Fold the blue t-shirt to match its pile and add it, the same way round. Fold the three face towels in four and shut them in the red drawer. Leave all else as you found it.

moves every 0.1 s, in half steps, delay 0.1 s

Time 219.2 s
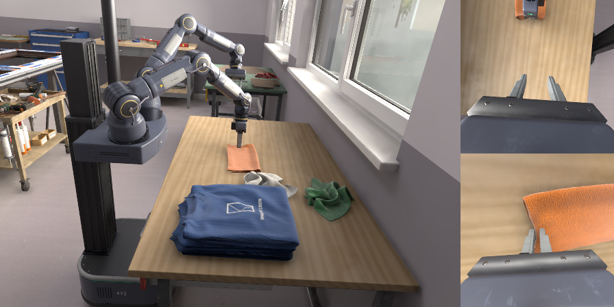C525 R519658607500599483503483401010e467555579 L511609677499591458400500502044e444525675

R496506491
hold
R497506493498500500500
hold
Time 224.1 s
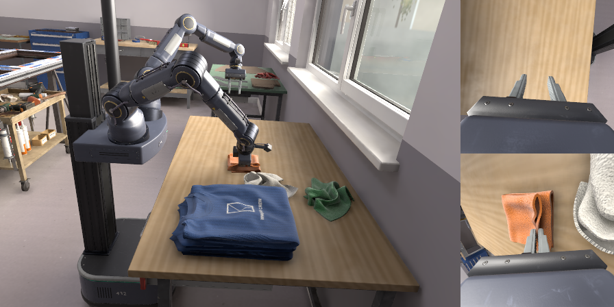C525 R521654550501581559503558419004e469549496 L511609677499591458400500502044e444525675

R498502498
hold
hold
R498496498498500500510
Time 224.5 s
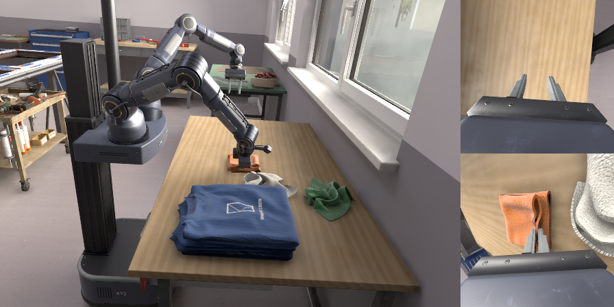C525 R521654549501581558503558419004e470550496 L511609677499591458400500502044e444525675

R499496494494500501518
R498496487486500500500
R497498481480500500525
R499500473476500500500
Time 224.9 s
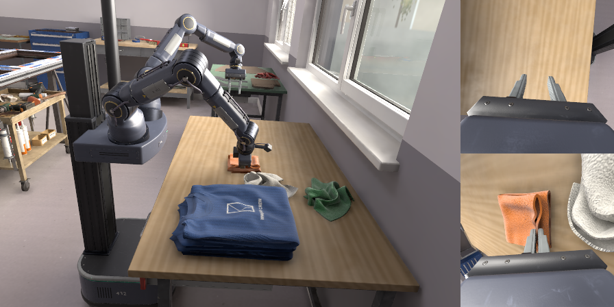C525 R521654547501585552503552415004e469547498 L511609677499591458400500502044e444525675

R498500467474500499528
R498500467471500501500
R497496471471500501531
R495480483474500499500
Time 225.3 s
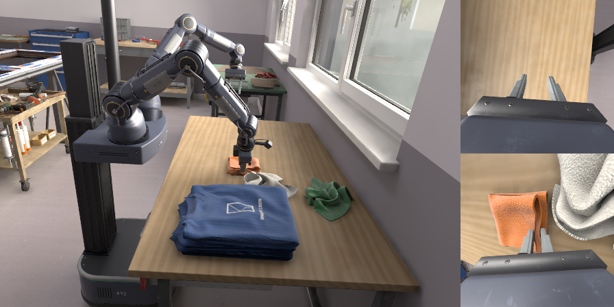C525 R521654541500594534503534406021e469541506 L511609677499591458400500502044e444525675

R491466492478500500508
R488452500480498498500
R485444503482496497500
R484440509485492493500
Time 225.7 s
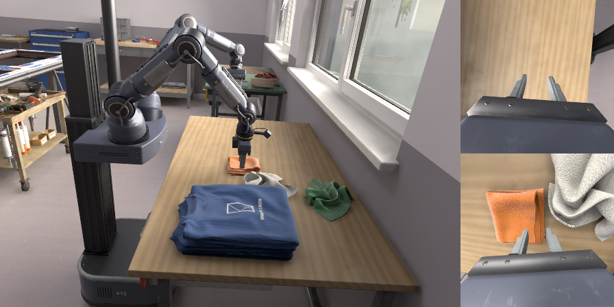C525 R519646539501598518504518402036e466533516 L511609677499591458400500502044e444525675

R481438515488488490504
R476436520488486488500
R474438520488486490500
R481460515
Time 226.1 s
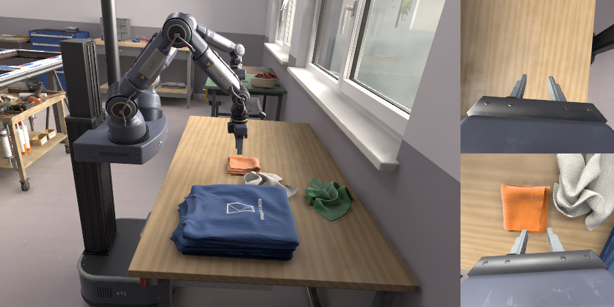C525 R514631544508599508515506401040e453519523 L511609677499591458400500502044e444525675

R493488503498498500500
R500498500500500500500
hold
R496496497
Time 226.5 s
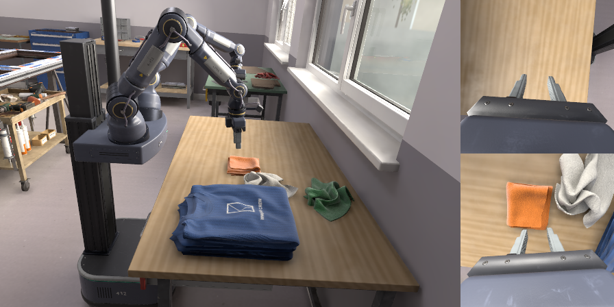C525 R514629544509599507516505401040e452519524 L511609677499591458400500502044e444526676

R488488486500508500500
R480476474502516498500
R471464460502524498500
R463458447502532498500
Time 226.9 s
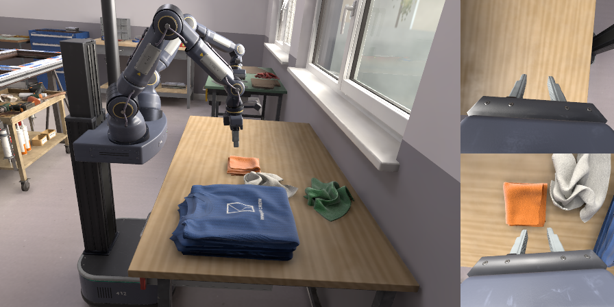C525 R511626541510599507508506400040e449516522 L511609677499591458400500502044e444525675

R459458444502536498500
R456460441502536498500
R453466445502534498500
R451470445502536498500
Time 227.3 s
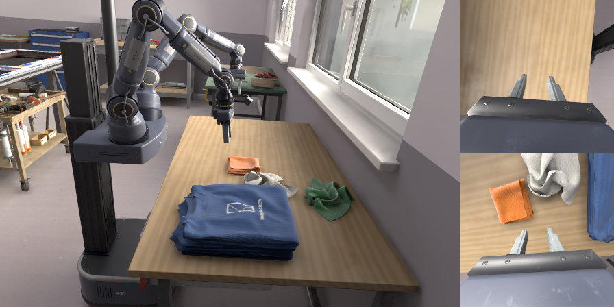C525 R502617529513599506482508402040e435510517 L511609677499591458400500502044e444526676

R449474446502536500500
R450480448502534500500
R448484450500536498500
R444486449500536498500
